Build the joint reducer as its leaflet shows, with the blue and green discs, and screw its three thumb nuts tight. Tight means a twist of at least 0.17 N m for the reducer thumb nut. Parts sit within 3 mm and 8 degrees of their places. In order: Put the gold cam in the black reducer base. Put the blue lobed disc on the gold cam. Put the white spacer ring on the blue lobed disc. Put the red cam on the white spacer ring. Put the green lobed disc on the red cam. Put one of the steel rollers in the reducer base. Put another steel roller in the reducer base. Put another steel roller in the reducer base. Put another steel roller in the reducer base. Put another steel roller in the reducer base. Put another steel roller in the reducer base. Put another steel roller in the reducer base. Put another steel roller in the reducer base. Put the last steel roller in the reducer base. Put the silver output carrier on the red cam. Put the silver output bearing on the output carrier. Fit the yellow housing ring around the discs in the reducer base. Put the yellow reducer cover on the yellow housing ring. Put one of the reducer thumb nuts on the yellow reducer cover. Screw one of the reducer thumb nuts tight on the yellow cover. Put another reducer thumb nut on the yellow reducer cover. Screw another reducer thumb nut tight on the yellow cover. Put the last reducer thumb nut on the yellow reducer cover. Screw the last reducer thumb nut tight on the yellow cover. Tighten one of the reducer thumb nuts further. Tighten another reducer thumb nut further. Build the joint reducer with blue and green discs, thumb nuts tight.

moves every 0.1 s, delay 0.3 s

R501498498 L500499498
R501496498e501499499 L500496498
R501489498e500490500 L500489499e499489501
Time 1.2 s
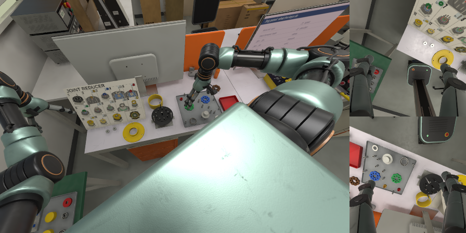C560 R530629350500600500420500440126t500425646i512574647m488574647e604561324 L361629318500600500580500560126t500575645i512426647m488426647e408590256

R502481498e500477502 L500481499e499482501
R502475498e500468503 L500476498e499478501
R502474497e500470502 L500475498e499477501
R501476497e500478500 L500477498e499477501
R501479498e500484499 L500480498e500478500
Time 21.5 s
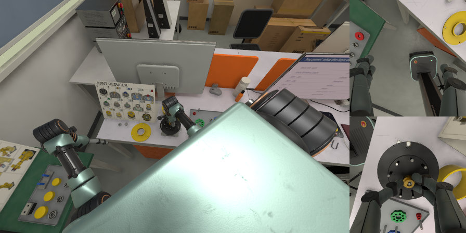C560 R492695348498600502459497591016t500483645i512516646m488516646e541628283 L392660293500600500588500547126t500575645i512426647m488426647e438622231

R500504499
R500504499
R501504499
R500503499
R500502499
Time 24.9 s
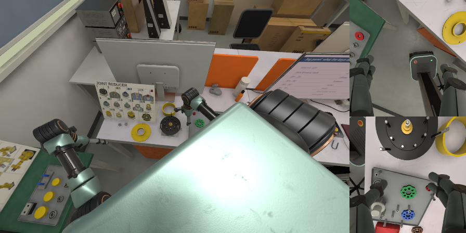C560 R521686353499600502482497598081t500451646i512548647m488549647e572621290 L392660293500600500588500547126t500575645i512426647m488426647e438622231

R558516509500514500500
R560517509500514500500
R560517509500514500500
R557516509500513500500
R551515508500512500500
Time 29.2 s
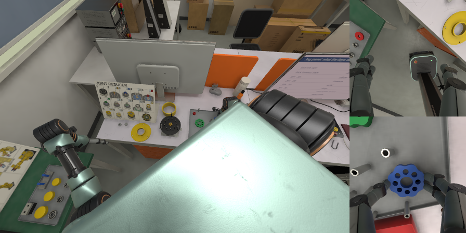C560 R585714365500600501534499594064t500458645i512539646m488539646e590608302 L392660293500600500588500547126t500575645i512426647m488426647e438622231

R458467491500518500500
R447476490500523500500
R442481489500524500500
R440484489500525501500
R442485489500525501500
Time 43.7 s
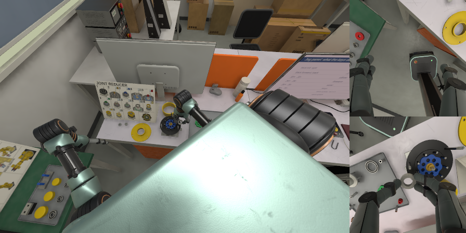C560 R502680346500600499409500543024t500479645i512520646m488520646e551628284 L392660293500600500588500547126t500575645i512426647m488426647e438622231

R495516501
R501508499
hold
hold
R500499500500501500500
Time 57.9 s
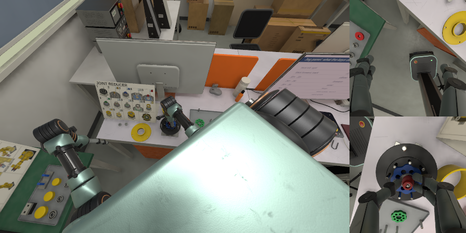C560 R491695349499600503461497592023t500478645i512518646m488518647e539628283 L392660293500600500588500547126t500575645i512426647m488426647e438622231

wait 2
R501498500
R501495500
R500489499
R501478499t500491500i500509500m500509500
R504465500t500483500i500517500m500517500
R517465502t500476500i500524500m500524500
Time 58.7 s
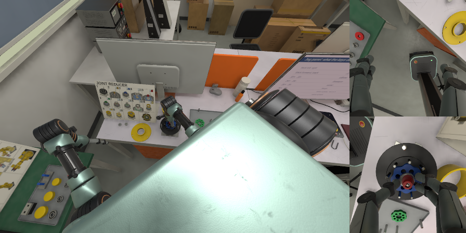C560 R491694349499600503461497592028t500477645i512522646m488522647e539628283 L392660293500600500588500547126t500575645i512426647m488426647e438622231

R537477505499499500500t500481500i500520500m500520500
R551497508499498500500
R555515510499498500500
R554526509499498500500
R554530509
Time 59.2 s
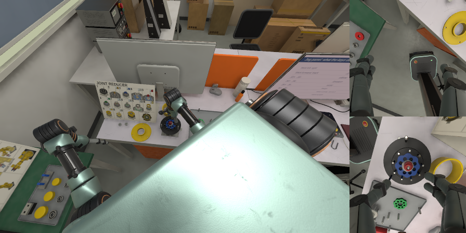C560 R502680351499600503460497592076t500453646i512546647m488546647e555627287 L392661293500600500588500547126t500575645i512426647m488426647e439622231

R553529509500499500500
R553529509500498500500
R550529508500498500500
R543528507
R531523504500499500500
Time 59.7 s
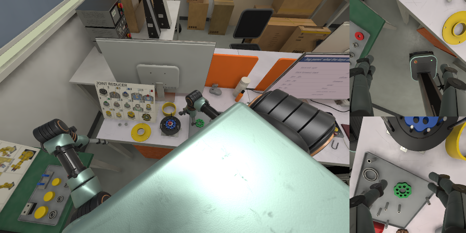C560 R528693356499600502458498591081t500451646i512549647m488549647e574620291 L392660293500600500588500547126t500575645i512426647m488426647e438622231

R517516502
R507509500
R501503499
hold
hold
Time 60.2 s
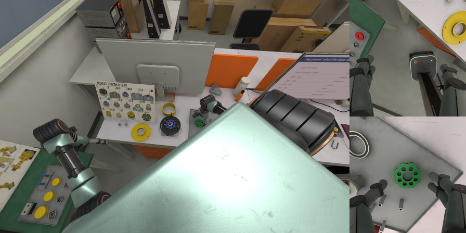C560 R547707359499600501455499589081t500450646i512549647m488549647e582616294 L392660293500600500588500547126t500575645i512426647m488426647e437622231

R500499498
hold
hold
R500499498
hold
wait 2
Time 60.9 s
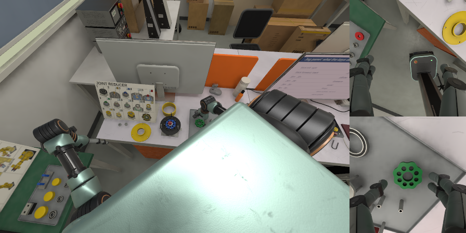C560 R548708359499600501455498589081t500450646i512549647m488549647e581616294 L392660293500600500588500547126t500575645i512426647m488426647e438622231

R500503500
R500508501
R500512500
R500515500
R500512500
R500508499
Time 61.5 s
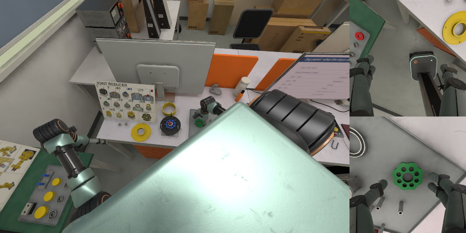C560 R548710359499600501455498589081t500450646i512549647m488549647e580617294 L392660293500600500588500547126t500575645i512426647m488426647e438622231

R500503499
hold
Rt500506500i500496500m500496500
Rt500507500i500495500
R500500499t500506500m500495500
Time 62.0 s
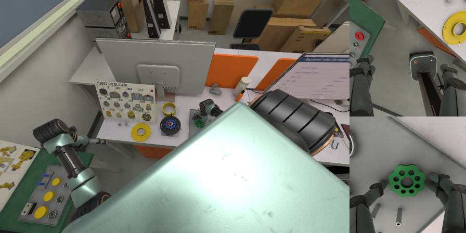C560 R548716360499600501455499589082t500450645i512549647m488549647e576619295 L392660293500600500588500547126t500575645i512426647m488426647e438622231

Rt500503500i500495500m500495500
Ri500495500m500495500
Rt500502500i500495500m500495500
Rt500505500i500495500m500495500
Ri500495500m500495500
Rt500501500i500495500m500495500
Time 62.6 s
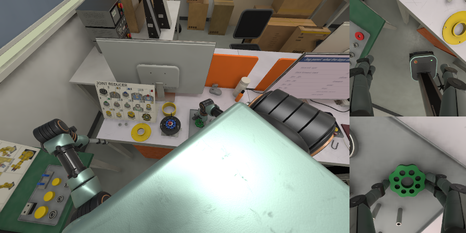C560 R548716360499600501455499589070t500455645i512541647m488542647e576619295 L392661293500600500588500547126t500575645i512426647m488426647e438622231

Rt500502500i500499500m500499500
Rt500507500i500496500m500496500
Rt500512499i500493499m500493499
Rt500513499i500492499m500492499
Rt500513499i500490499m500491499
Rm500491499
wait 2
R500495499
R500488499
R500475499
R496464498500499500500
R483460495500494500500
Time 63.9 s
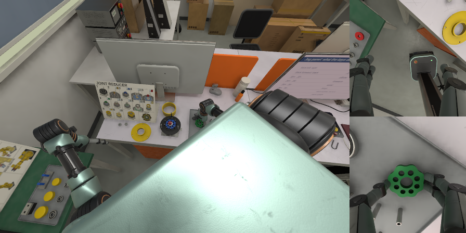C560 R548716360499600501455499589064t500458645i512539647m488539647e576619295 L392660293500600500588500547126t500575645i512426647m488426647e438622231

R469462493500490500500
R457467492500486500500
R449474490500484500500
R447478490499484500500
R448478490499484500500
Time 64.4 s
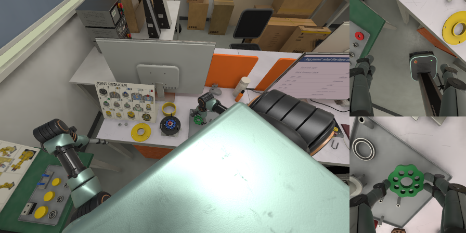C560 R541699358499600502448498586064t500458645i512539647m488539647e582616294 L392660293500600500588500547126t500575645i512426647m488426647e437622231

R447478489500484500500
R447478489500484500500
R447480489500483500500
R451486490500484500500
R464504493500489500500
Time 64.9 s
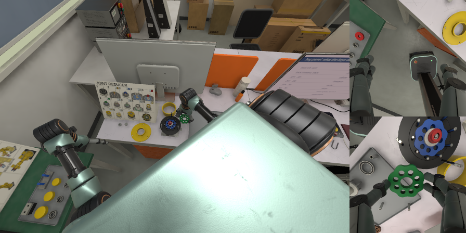C560 R510685353499600501423499564064t500458645i512539647m488539647e556626288 L392660293500600500588500547126t500575645i512426647m488426647e438622231

R480521496500494500500
R493523497
R499516498
R501507499
hold
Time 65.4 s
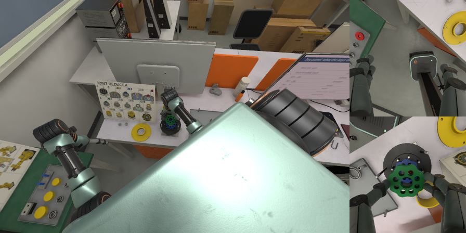C560 R492685350499600500412499547064t500458645i512539647m488539647e541628286 L392661293500600500588500547126t500575645i512426647m488426647e439622231

hold
hold
hold
R502500500
hold
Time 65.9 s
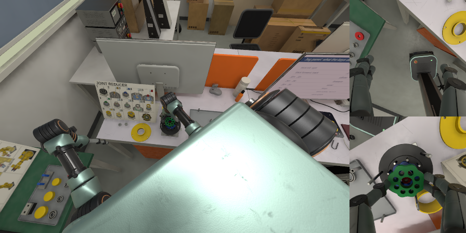C560 R491689349499600500411499546064t500458645i512539647m488539647e539628285 L392661293500600500588500547126t500575645i512426647m488426647e438622231

R501499500
hold
hold
hold
R500500499
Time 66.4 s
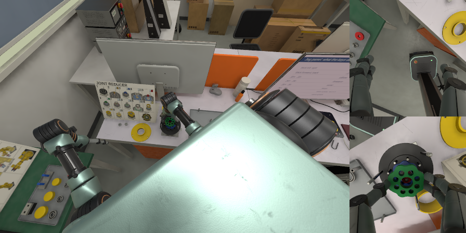C560 R491690349499600500411499547064t500458645i512539647m488539647e539628285 L392660293500600500588500547126t500575645i512426647m488426647e438622231

R500502498
R500503498
R500504499
R500504499
R500504499
R501505499
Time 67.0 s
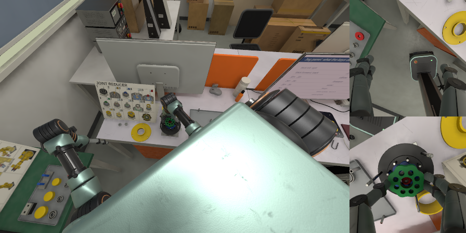C560 R491691349499600500411499547064t500458645i512539647m488539647e539628285 L392660293500600500588500547126t500575645i512426647m488426647e438622231

R500505499
R500504499
R500503499
R501503499
hold
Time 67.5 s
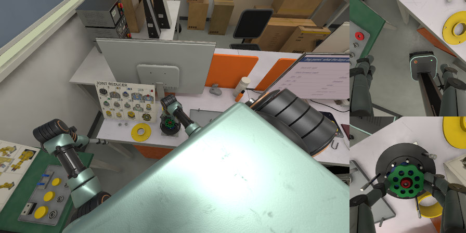C560 R491694349499600500411499547064t500458645i512539647m488539647e539628285 L392660293500600500588500547126t500575645i512426647m488426647e438622231

hold
Rt500509499i500493499m500493499
Rt500503500i500498500m500498500
Rt500499500i500501500m500501500
R500499499t500498500i500502500m500502500
Rt500497500i500503500m500503500
Rt500496500i500504500m500504500
Rt500496500i500505500m500505500
hold
Rt500499500
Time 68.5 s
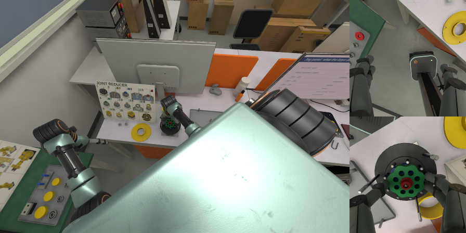C560 R491695349499600500411499546070t500455645i512542647m488542647e539628285 L392660293500600500588500547126t500575645i512426647m488426647e438622231

Rt500501500
hold
R501498500
R501497500
R501493499
R501487499t500504500i500496500m500496500
R501475498t500512500i500488500m500488500
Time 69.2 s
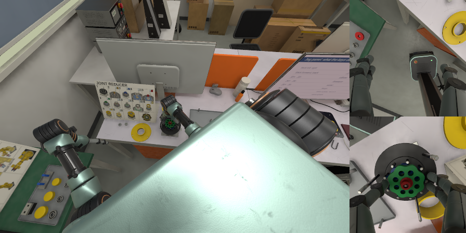C560 R491695349499600500411499547076t500452645i512546647m488546647e539628285 L392660293500600500588500547126t500575645i512426647m488426647e438622231

R505466496500499500500i500488500m500488500
R521470489500497501500t500512500i500488500m500488500
R537480480500496501500t500512500i500488500m500488500
R548491474500495501500t500512500i500488500m500488500
R552500472499494502500t500512500i500488500m500488500
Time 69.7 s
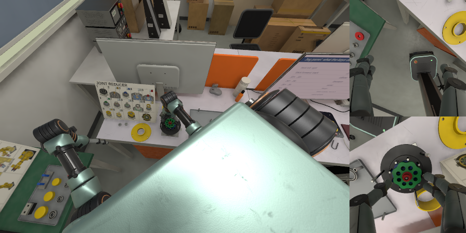C560 R492684348498600501411498546056t500463646i512536647m488536647e544628283 L392661293500600500588500547126t500575645i512426647m488426647e438622231

R553504472499494502500t500502500i500498500m500498500
R551507473500494502500t500506499i500495499m500496499
R542520477500495502500t500502500i500498500m500498500
R531534483499497501500t500505499i500496499m500496499
R516539491t500502500i500497500m500498500
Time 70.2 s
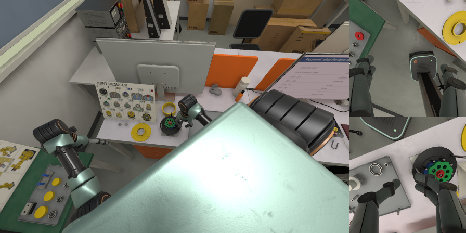C560 R518681335495600500407495536029t500477646i512522647m488522647e579621276 L392660293500600500588500547126t500575645i512426647m488426647e437622231

R504536496t500502500
R500527498t500506498i500496499m500496499
R500517499t500501500i500499500m500499500
R500506499t500504499i500497499m500497499
Rt500499500i500500501m500501500
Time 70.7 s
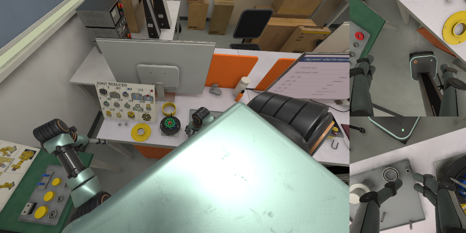C560 R529698329494600499406494533021t500481645i512518646m488519646e583618272 L392660293500600500588500547126t500575645i512426647m488426647e437622231

R501499499t500503499i500497499m500497499
Rt500497501i500501501m500500501
R500500499
R499503499
R499508499
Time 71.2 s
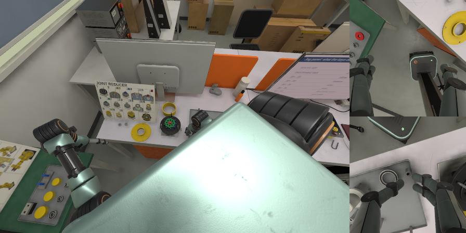C560 R529702329494600499406494533015t500485644i512516646m488517646e581620271 L392660293500600500588500547126t500575645i512426647m488426647e437622231

R499513499
R499517499501499501500
R500514499
R501508499500500500500
R500503499
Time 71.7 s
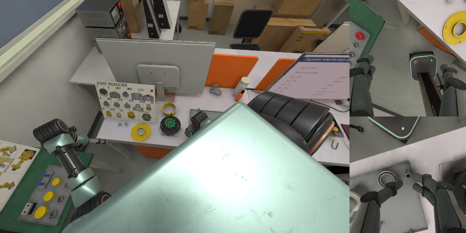C560 R529706329494600499406494533018t500482645i512517647m488517647e579621270 L392660293500600500588500547126t500575645i512426647m488426647e438622231

hold
hold
Rt500503500i500496500m500496500
Rt500504500i500495500m500495500
Ri500495500m500495500
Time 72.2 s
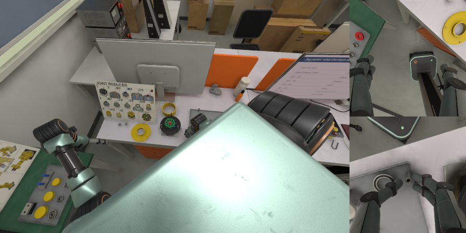C560 R529711329493600499406494532018t500482645i512517647m488517647e577622270 L392660293500600500588500547126t500575645i512426647m488426647e438622231

R500500499t500504500i500494500m500495500
Rt500504501i500494500m500495500
Rt500504501i500497500m500495500
Rt500499500i500500499m500495500
Rt500502499i500496499m500499500
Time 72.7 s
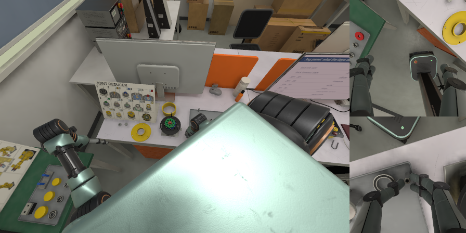C560 R529711329493600500406494532008t500486645i512511647m488511647e577622270 L392660293500600500588500547126t500575645i512426647m488426647e438622231

Rt500506498i500493498m500498499
Rt500508497m500498498
Ri500493497
Ri500492497m500498499
Rt500505498
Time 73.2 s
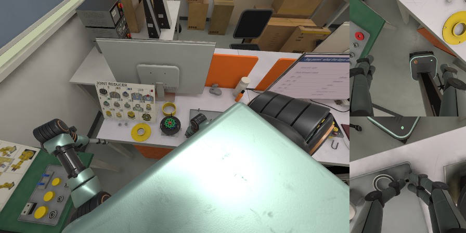C560 R529711329493600500406494532002t500489646i512510648m488506646e577622270 L392660293500600500588500547126t500575645i512426647m488426647e438622231

hold
hold
R501494499
R500486499
R499475500
R498466502500499500500
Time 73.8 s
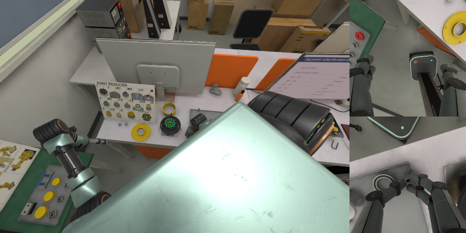C560 R529711329493600500406494532000t500490645i512510648m488504645e577622270 L392660293500600500588500547126t500575645i512426647m488426647e438622231

R492459507500496500500
R484457515500490500500
R474464524499479500500
R467473530498469501500
R462482534498465501500
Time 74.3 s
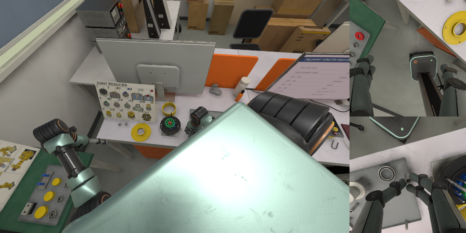C560 R525692333493600500403494525000t500490645i512510648m488504645e581619275 L392660293500600500588500547126t500575645i512426647m488426647e437622231

R459486536499465501500
R460490536499468500500
R462493534499470500500
R468500528500473501500
R478507519500478501500
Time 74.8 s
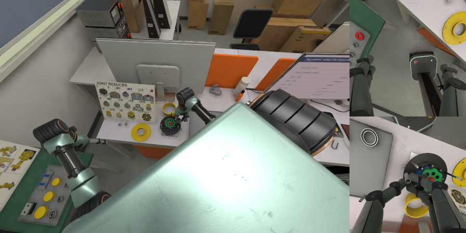C560 R507683349494600493405492471000t500490645i512510648m488504645e563625288 L392660293500600500588500547126t500575645i512426647m488426647e438622231

R488510510500487501500
R496509504
R500505500501500500500
Rt500504499
hold
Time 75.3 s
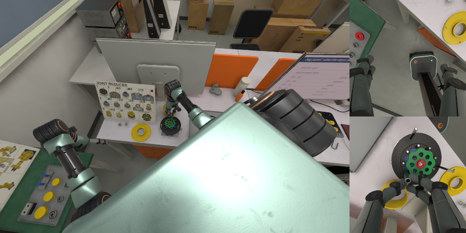C560 R494685361496599489423490438000t500490645i512510648m488504645e542624301 L392661293500600500588500547126t500575645i512426647m488426647e438622231

hold
R499500499i500491496
R499502499
R500503499
R500502499
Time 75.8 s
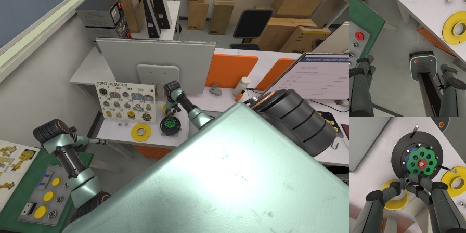C560 R494686361496599490422491438001t500489646i512510648m488504645e541624301 L392660293500600500588500547126t500575645i512426647m488426647e438622231

R500501499
R499500498
hold
R500501498
R501502499
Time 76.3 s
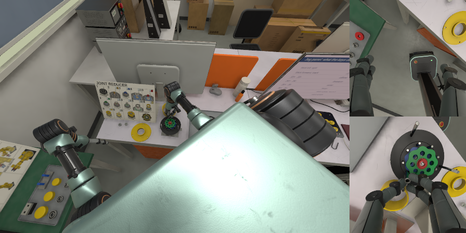C560 R494688361496599490422491438001t500489646i512510647m488504645e541624301 L392660293500600500588500547126t500575645i512426647m488426647e438622231

R501503499
R500503499
R500503499
R500504499
R500504499
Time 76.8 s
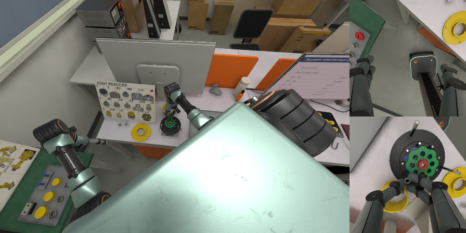C560 R494689361496599490422491438001t500489646i512510647m488504645e540624300 L392660293500600500588500547126t500575645i512426647m488426647e438622231

R500503499
R500503499
R501503499
hold
R500499499
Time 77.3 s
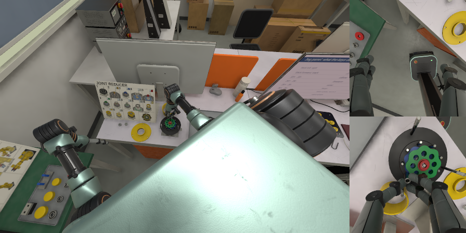C560 R494692361496599490422491438001t500489646i512510647m488504645e540624300 L392660293500600500588500547126t500575645i512426647m488426647e438622231

R500499499
hold
hold
hold
hold
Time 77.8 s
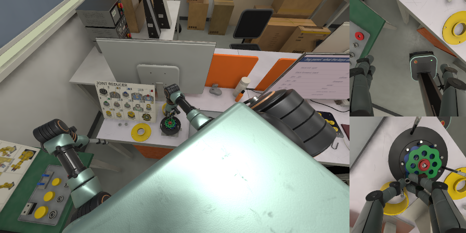C560 R493692361496599490422491438001t500489646i512510647m488504645e539624301 L392660293500600500588500547126t500575645i512426647m488426647e438622231

R501499498
R500499497t500504498i500494498
Rt500501499i500498499
Rt500499500i500501500m500501500
Rt500498500i500502500m500503500
Rt500497500i500503500m500504500
Rt500496500i500504500m500505500
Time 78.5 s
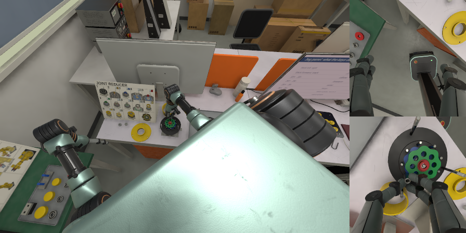C560 R493692360496599490422491438002t500488646i512510647m488504645e540624300 L392660293500600500588500547126t500575645i512426647m488426647e438622231

Rt500496500i500504499m500507501
Rt500498500m500507502
hold
Rm500504501
hold
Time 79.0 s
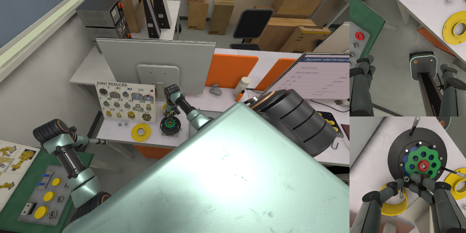C560 R493692360496599490422491438012t500483646i512515647m488510645e540624300 L392660293500600500588500547126t500575645i512426647m488426647e438622231

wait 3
R501497499
R501492499
R502485500t500499500i500501500m500502500
R508476503500502500500
R517471507500506500500
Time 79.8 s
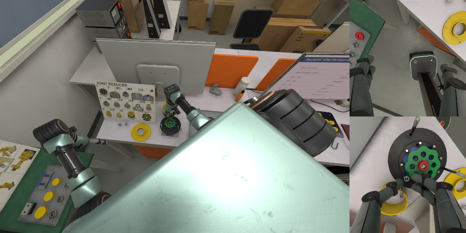C560 R494692360496599490422491438016t500483646i512516646m488515647e540624300 L392660293500600500588500547126t500575645i512426647m488426647e438622231

R528481513500520500500
R538495518501534499500
R546510521501539499500
R550519523501540499500
R551522524501539500500
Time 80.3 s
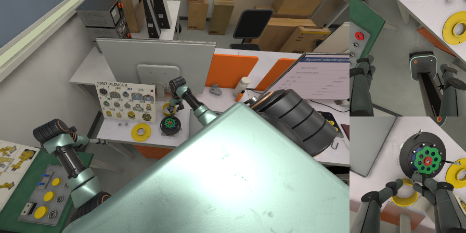C560 R503681365495600492411492455018t500482646i512517646m488517647e548623303 L392661293500600500588500547126t500575645i512426647m488426647e438622231

R551522524501539500500
R552523524501540499500
R550522524501540499500
R545520522501536499500
R538516517501529499500
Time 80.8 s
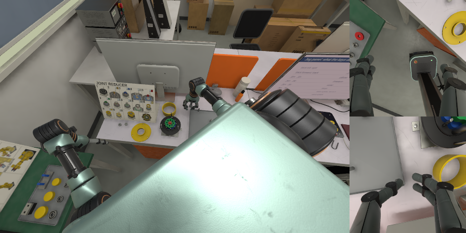C560 R529692378492600498404493527018t500482646i512517646m488517647e566617309 L392660293500600500588500547126t500575645i512426647m488426647e438622231

R526510511501520499500
R516505506501512499500
R507502502501506499500
hold
hold
